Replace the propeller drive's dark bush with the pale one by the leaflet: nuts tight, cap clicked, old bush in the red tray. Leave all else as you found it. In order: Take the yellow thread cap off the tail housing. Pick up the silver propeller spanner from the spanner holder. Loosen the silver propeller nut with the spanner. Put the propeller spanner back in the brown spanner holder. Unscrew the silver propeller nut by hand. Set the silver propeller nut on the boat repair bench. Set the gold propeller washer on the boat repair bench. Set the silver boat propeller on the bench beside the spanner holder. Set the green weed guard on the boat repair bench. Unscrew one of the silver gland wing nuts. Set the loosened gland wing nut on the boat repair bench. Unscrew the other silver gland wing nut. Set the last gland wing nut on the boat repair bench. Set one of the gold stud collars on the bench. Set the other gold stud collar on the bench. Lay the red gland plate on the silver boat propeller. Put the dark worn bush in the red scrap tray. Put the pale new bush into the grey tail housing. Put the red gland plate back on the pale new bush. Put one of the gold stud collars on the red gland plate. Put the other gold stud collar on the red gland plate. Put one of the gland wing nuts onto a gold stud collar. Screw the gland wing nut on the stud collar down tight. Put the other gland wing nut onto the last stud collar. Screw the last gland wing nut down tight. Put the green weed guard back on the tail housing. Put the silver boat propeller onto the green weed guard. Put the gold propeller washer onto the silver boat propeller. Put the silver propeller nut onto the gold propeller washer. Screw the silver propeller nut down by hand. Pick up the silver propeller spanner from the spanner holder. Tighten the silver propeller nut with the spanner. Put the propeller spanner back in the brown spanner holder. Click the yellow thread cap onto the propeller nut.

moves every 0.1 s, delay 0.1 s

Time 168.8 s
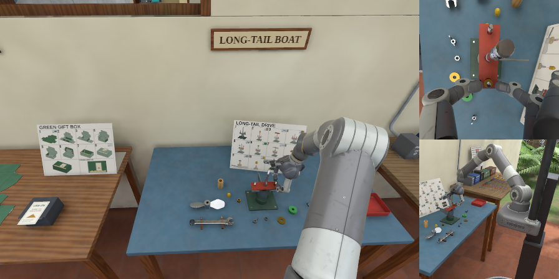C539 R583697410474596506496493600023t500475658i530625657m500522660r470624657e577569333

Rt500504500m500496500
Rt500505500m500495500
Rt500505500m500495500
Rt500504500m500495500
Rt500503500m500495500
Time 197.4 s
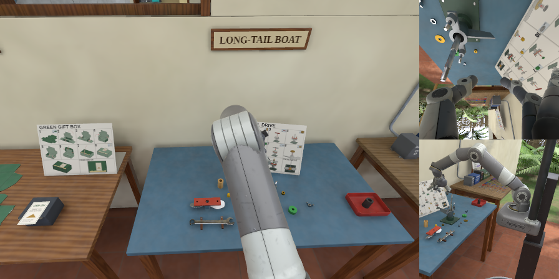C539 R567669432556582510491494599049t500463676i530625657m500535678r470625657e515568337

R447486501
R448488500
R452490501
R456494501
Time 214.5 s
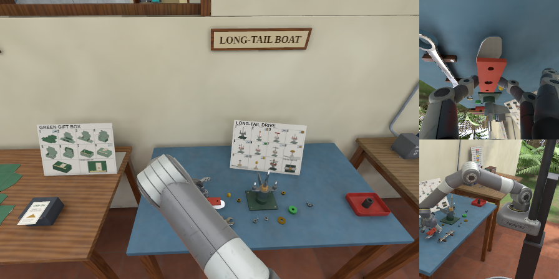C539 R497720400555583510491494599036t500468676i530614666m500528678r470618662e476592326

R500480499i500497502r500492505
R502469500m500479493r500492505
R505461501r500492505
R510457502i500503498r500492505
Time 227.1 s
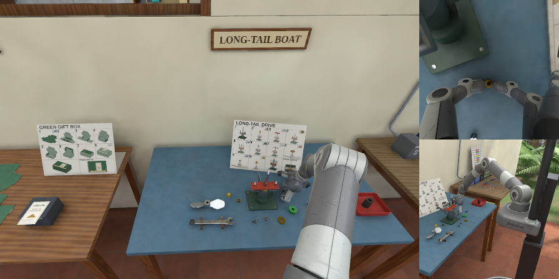C539 R602729420479596517535491593012t500481658i530625657m500516660r470625657e585595342

Rt500500499i500499501m500498499
Rt500502498i500496503m500496497r500495504
R500500500i500493506r500493506
R500497500t500504498i500493506m500494497r500493506
R500490500i500492506m500493497r500492506
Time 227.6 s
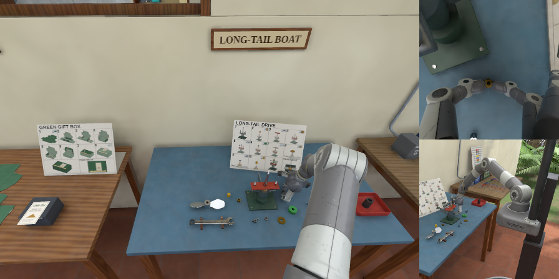C539 R602729420479596517535491593011t500481658i530621660m500515660r470621660e585595342

R500480500500499500500i500492506r500492506
R499469499500497500500i500492506r500492506
R496459498500493500500i500492505r500492505
R491452496500490500500i500492505r500492505
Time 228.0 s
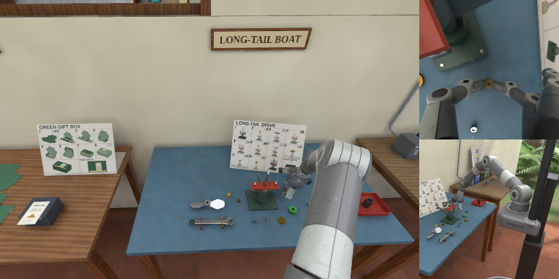C539 R602720420479596517533490594010t500481658i530612667m500515660r470612667e584589340

R486451494499487501500i500492505r500492505
R480453491499486501500i500492504r500492505
R475456489499486500500
R473461488499487500500
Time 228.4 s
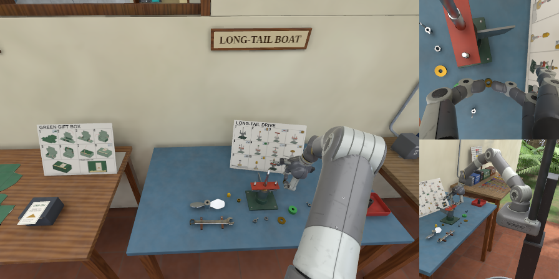C539 R596700417476596514516490598010t500481658i530603673m500515660r470603673e581575334

R473467488499489500500i500495502r500499500
R477479489499492501500
R482493491499495501500
R489503495i500498501r500498501
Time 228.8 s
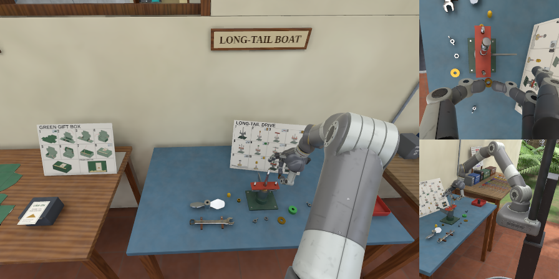C539 R585685412475596510500490600010t500481658i530597675m500515660r470599675e575563329

R495508499
R498508500r500497501
R500505500500499500500
hold
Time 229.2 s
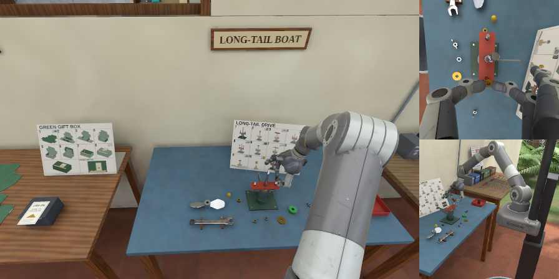C539 R582688410474596508498491600010t500481658i530595676m500515660r470597676e575563329

Rr500498501
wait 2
R500501499499500500500
R501503499
R501504500
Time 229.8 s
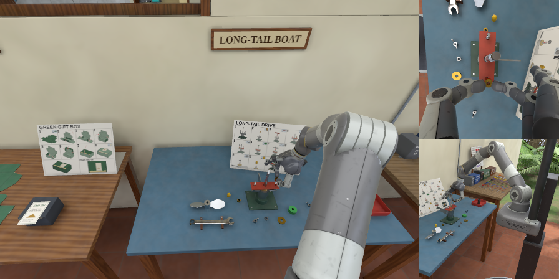C539 R582688410474596508497491600010t500481658i530595676m500515660r470594677e575564329

R501505500
R500507500
R500509500
R500511500
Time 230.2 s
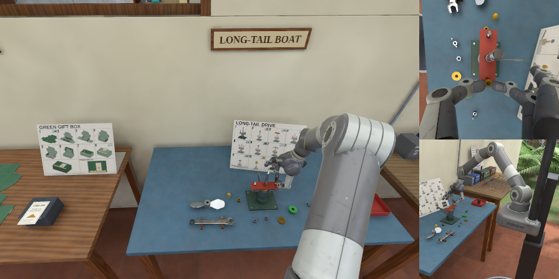C539 R583690410474596507497492600010t500481658i530595676m500515660r470594677e575565330

R500512500
R499510500
R500506500500500500500
R500503500
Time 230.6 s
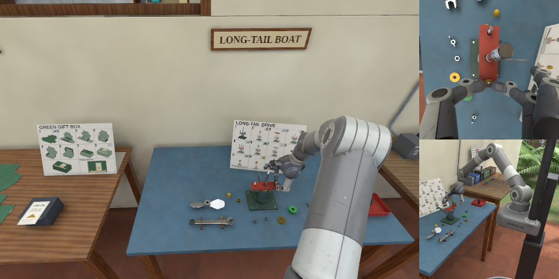C539 R583695410474596507497492600010t500481658i530595676m500515660r470594677e576568332

hold
hold
hold
hold
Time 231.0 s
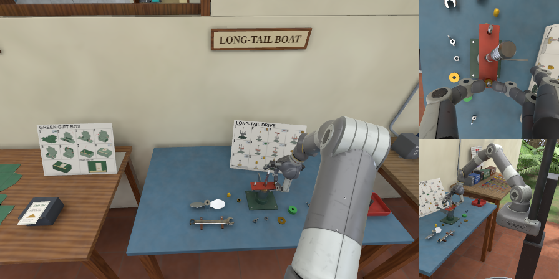C539 R583696410474596507497492600010t500481658i530595676m500515660r470594677e576568332

Rt500502499m500497498
R500500500t500499500m500499500
R500499500t500498500m500502500
R500498500t500497500m500503500
R500493500t500495500i500504498m500506500r500504498
R500485500i500515492m500506500r500516491
R499474500500500499500i500520489r500517491
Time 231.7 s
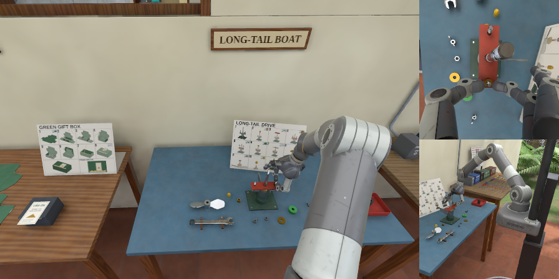C539 R582696410474596507497492600014t500479658i530595676m500517660r470594677e576567332

R498464500499500498500i500520488r500516490
R496457499499500496500i500515489r500516489
R493455499500500496500i500510492r500513490
R488462499500500496500i500507494r500510492
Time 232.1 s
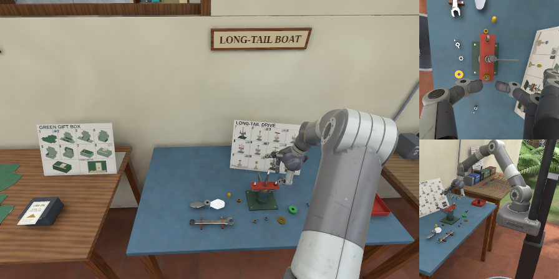C539 R582680410477597507497492600022t500476658i530617663m500522660r470614665e571559327

R484471500499499496500
R479480500499499496500r500504496
R475487500500500496500i500501499
R469495498500500496500
